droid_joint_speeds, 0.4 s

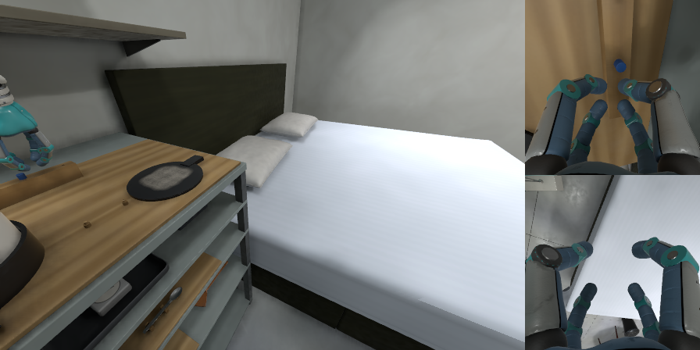R joints 95 74 -58 110 105 -101 106, 423 -269 387, 21 1 -98, 69 -71 14, 56, tips 0 -35 123, 35 0 123, 0 35 123, -34 0 123. L joints 79 71 -100 76 -88 62 129, 527 507 87, 10 19 -98, -29 94 15, 21, tips 0 17 123, 17 0 123, 0 -17 123, -17 0 123. Torso joints 517. Base. Head 0 32. Camera 166 0 273, 85 0 -52, 0 -100 0

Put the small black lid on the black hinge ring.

[0.00, 0.00, 0.00, 0.00, 0.00, 0.00, 0.00, 0.55, 0.000, 0.000, 0.000, 0.000, 0.000, 0.000, 0.000, 0.000, 0.000, 0.000, 0.000, 0.000, -0.02, 0.00, 0.01, -0.04, 0.01, -0.02, 0.02, 0.83, 0.000, 0.000, 0.000, 0.000, 0.000, 0.000, 0.000, 0.000, 0.000, 0.000, 0.000, 0.000, 0.000, 0.000, 0.000, 0.000, 0.00, 0.00]
